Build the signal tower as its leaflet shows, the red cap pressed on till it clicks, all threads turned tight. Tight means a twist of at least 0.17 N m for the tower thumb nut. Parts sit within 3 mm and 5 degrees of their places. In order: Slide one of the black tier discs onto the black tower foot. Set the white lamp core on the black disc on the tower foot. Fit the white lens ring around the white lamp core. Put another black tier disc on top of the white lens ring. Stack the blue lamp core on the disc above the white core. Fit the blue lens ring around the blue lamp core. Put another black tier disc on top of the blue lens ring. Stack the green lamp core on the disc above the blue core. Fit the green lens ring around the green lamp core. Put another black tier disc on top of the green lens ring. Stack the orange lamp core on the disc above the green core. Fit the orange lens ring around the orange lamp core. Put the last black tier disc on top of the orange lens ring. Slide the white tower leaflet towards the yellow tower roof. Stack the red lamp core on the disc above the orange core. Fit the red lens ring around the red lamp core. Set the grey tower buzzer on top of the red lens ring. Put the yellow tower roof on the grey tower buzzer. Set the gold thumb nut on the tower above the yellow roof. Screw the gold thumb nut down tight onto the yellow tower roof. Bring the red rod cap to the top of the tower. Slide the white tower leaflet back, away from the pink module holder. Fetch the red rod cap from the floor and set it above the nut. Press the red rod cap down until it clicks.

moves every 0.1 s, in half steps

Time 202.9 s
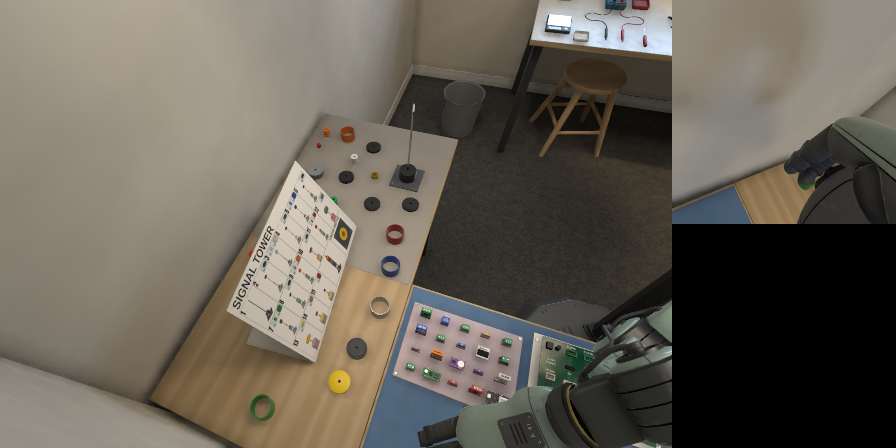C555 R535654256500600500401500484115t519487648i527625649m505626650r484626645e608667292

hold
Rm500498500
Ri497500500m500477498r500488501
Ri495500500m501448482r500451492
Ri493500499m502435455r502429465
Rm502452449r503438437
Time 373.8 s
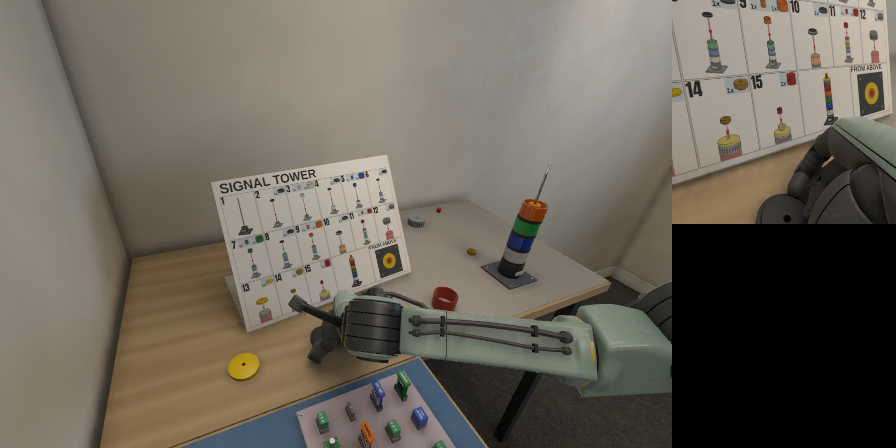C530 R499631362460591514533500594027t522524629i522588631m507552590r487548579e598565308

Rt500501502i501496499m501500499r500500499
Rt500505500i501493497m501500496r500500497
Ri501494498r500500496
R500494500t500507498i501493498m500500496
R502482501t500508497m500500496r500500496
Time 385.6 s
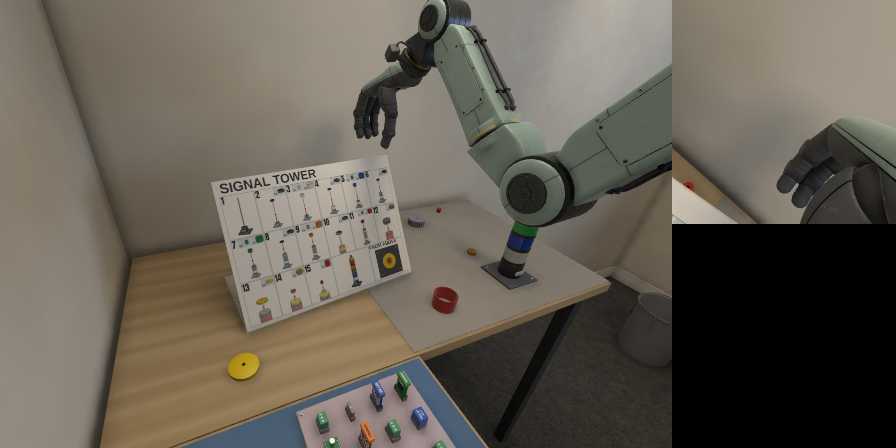C530 R524552442496600498448500586060t519515649i527596650m505593650r484593646e578547358

R498516496t500510500i500489500m500495500r500495500
Rt500508500i500495500m500496500r500496500
Rt500503500i500496500
Rt500503500
Ri500497500
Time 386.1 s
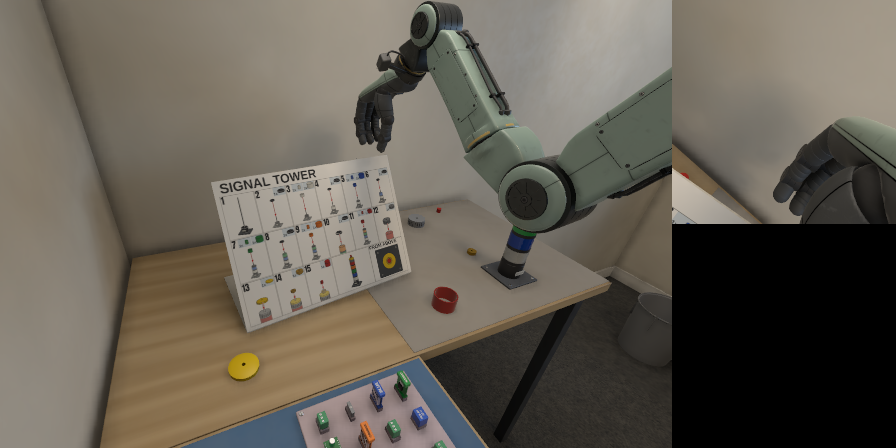C530 R524554441500600500450500587042t519525649i527586650m505586650r484587646e577548357

Rt500501500i500499500
Rt500501500
Ri500501500
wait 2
R501520496t500502500i500498500m500498500r500497500
R502542494t500505500i500495500m500495500r500494500
R502550497t500505500
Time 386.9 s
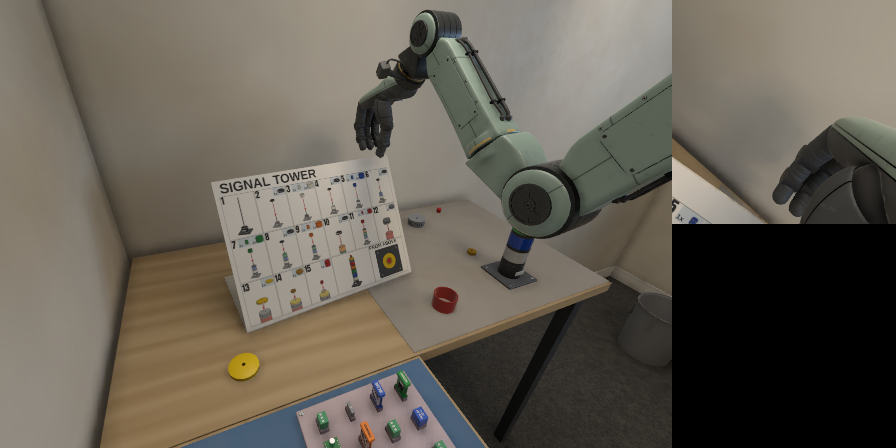C530 R524559440500600500450500587036t519528649i527584650m505584650r484584646e578549355

R501546498t500505500i500495500m500495500r500494500
R501536498t500505500i500495500m500495500r500494500
R500522500t500504500i500495500r500494500
R500510500t500504500i500495500m500495500r500494500
Rt500504500i500495500m500495500r500494500
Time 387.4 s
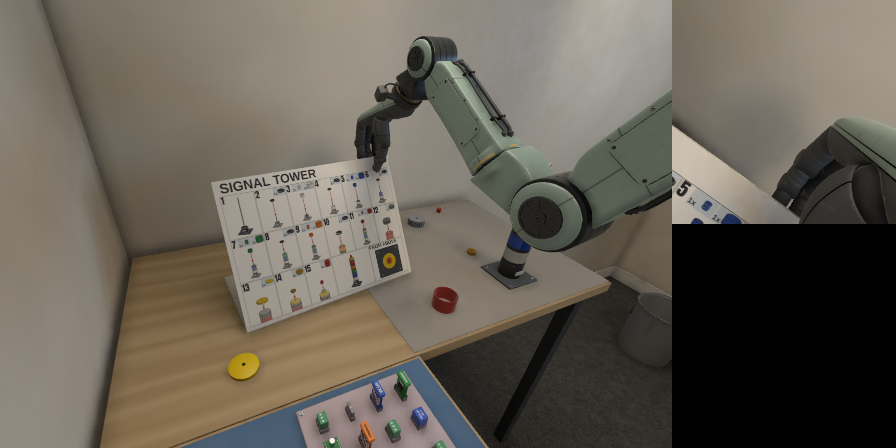C530 R524567440500600500450500587022t520535649i527576650m505576650r484575646e580552351

Rt500505500i500495500m500495500r500494500
R500500500t500505500i500495500m500495500r500494500
Rt500505500i500495500m500495500r500494500
Rt500505500i500495500m500495500r500494500
Rt500505500i500495500m500495500r500495500
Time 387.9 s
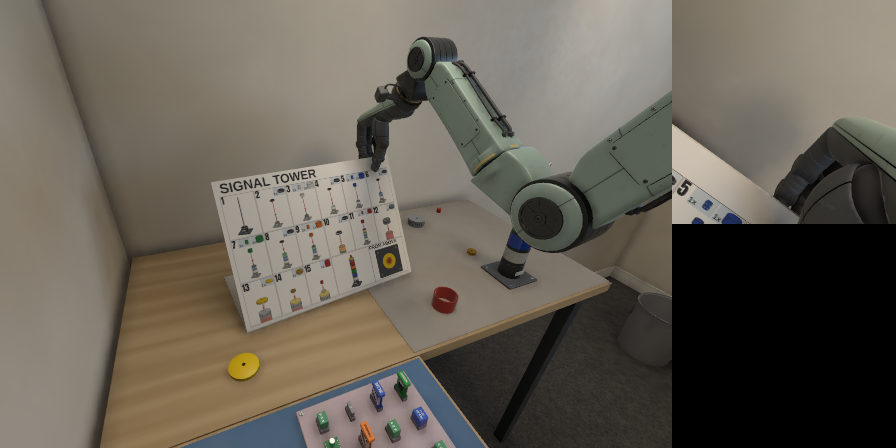C530 R524567440500600500450500587007t520542649i527568650m505568650r484566646e580552351

Rt499500500i500495500m500495500r500499499
Ri500495500m500495500
Rt500506498i500498499m500500499r500497499
R498500499t501514496i500495498m500499499r500498499
R491496492t502521493i500493496m500498498r500498499
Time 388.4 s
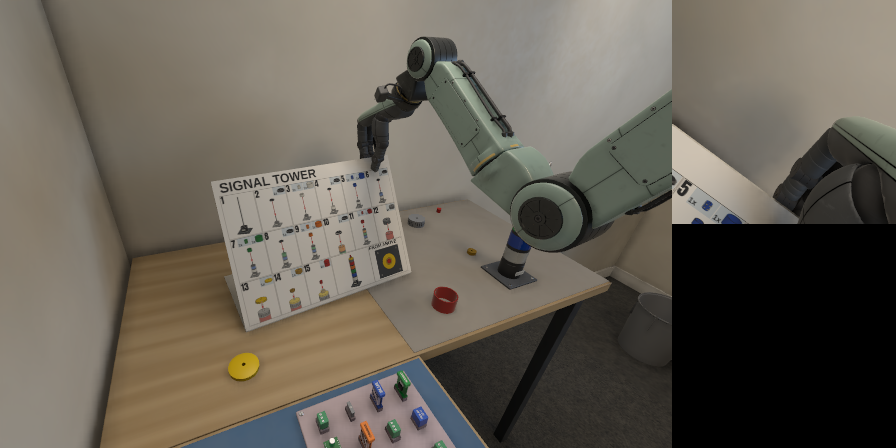C530 R524567440500600500450500587002t519543649i527564650m505565649r483565646e580552351

R480494480t502520493i500492496m500496498r501496498
R464496467502502501500i500491496
R454498458502504501500m501495498
R445498449501506498500t502517495i499491497
R440498442500506500500
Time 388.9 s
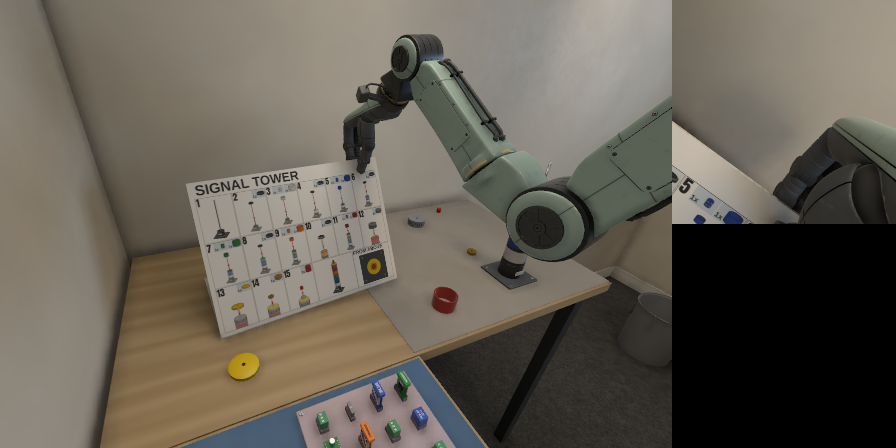C530 R514566431500600500453500588000t520545648i528564649m506564649r484566646e576553347

R437500440500506500500
R438500441500506500500
R437500442502506501500
R439500443502506501500
R445500449
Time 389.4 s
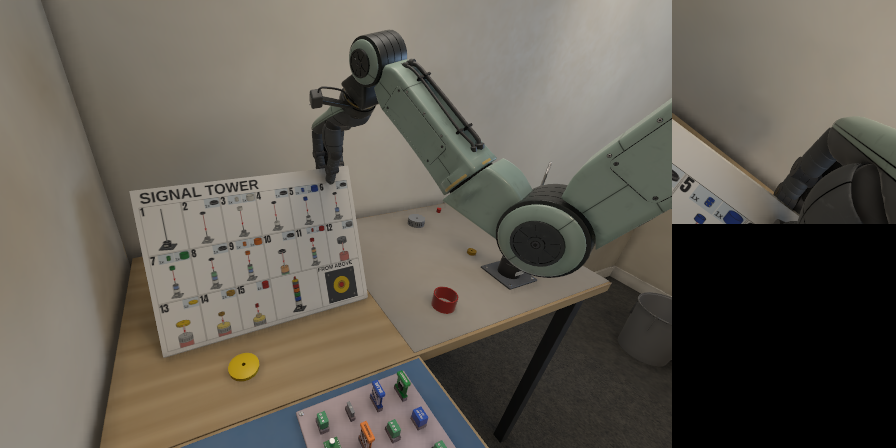C530 R497566415500600500457500591000t520546649i527565650m506565650r484566646e569553340

R454498458500504500500
R466500468500504500500
R478500479
R489498488
hold
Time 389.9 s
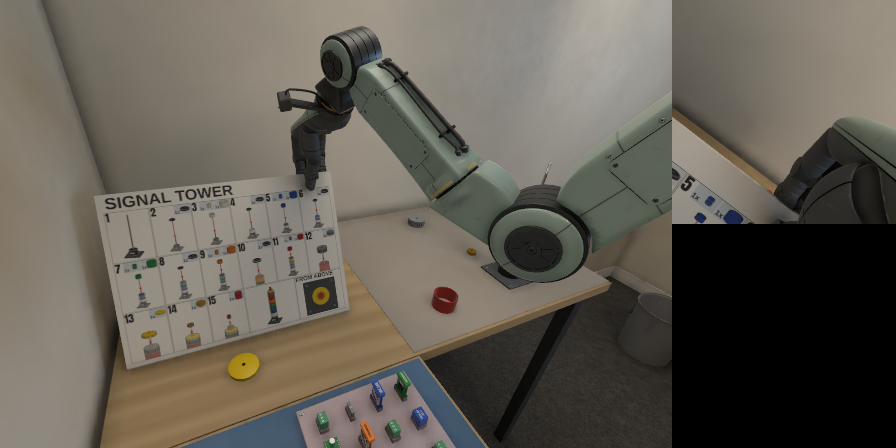C530 R488566407500600500459500591000t520546649i527565650m506565650r484565646e565552337

hold
hold
R500502500t501508497i500495498m500498499r500497499
Rt500499500i500499500m500499500r500501500
R500504500i500501500m500501500
